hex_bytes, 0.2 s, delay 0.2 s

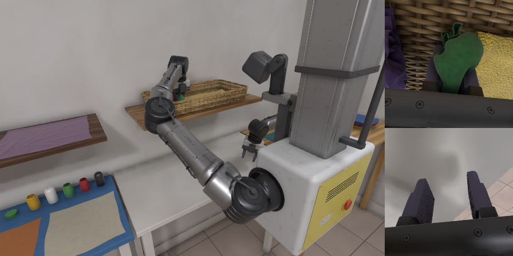R 274 593 918, -16 98 11, 90 19 -40, 46. L -80 287 974, -9 98 15, 86 0 51, 16. Base. Camera 664, -2 41 91, 100 4 0

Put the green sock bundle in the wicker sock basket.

80080080080080080083C8007FA7FE7FC7FB7F8668800800800
